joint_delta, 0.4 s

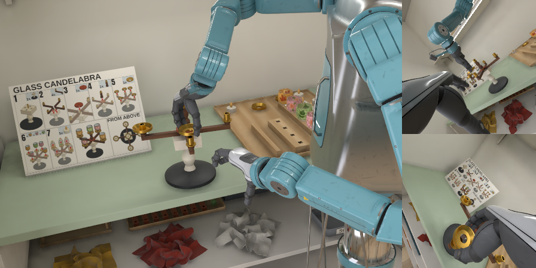R joints 96 9 -111 98 63 -95 135, 467 -65 224, 0 0 -100, 73 -69 0, 53, tips 15 12 125, 24 80 125, 6 80 125. L joints -24 29 -13 134 45 -32 -27, 325 113 173, 39 -37 -84, -62 57 -54, 96, tips 15 12 123, 21 -106 124, 4 -106 125. Torso joints 417. Base. Camera 171 1050 763, 21 -87 -44, -98 -19 -8

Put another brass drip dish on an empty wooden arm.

R497501498501496503503486t500507500i500497500m500496500 L500500499499501501499500 B500500500
